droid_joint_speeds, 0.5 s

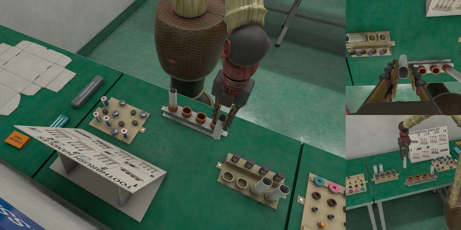R joints -37 20 30 82 0 49 35, 524 374 233, 0 0 -100, 4 -100 0, 24. Torso joints 298. Base. Camera 895 424 787, -47 -29 -84, -50 86 -2

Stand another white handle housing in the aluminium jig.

[0.16, -0.37, 0.13, 0.42, 0.02, -0.19, -1.86, 0.91, 0.000, 0.000, 0.000, 0.000]
